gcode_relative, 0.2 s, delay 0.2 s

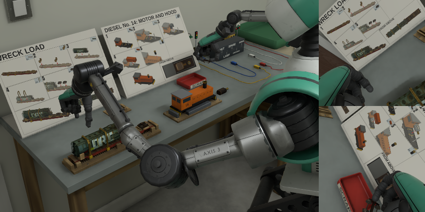R 504 -511 102, -1 -1 -100, 99 17 -1, 13, tips 17 26 107, 17 65 108, 6 44 64, -10 41 57, -21 40 52. L 663 147 155, 0 0 -100, -91 41 1, 33, tips 15 -13 124, 15 -79 125, 6 -43 74, -10 -40 66, -22 -40 59. Base. Camera -11 977 786, 39 -78 -50, -90 -43 -2

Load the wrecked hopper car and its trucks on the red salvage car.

T1 G91 G1 X8.1 Y44.0 Z0.2 A-0.2 B0.0 C-2.9 S0.0
T1 M100 (little) -0.7 1.7 -1.6
T2 G91 G1 X0.0 Y0.0 Z0.0 A0.0 B0.0 C0.0 S32.7
